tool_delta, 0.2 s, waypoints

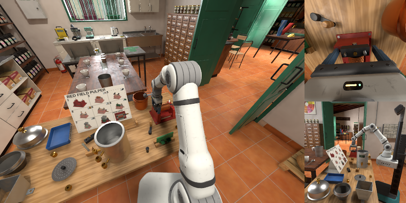R 30 604 608, -2 100 0, -37 -1 93, 106. Base. Camera 719, 0 66 75, 100 0 0

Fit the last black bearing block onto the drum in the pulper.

R502500487500500498500 B500500500
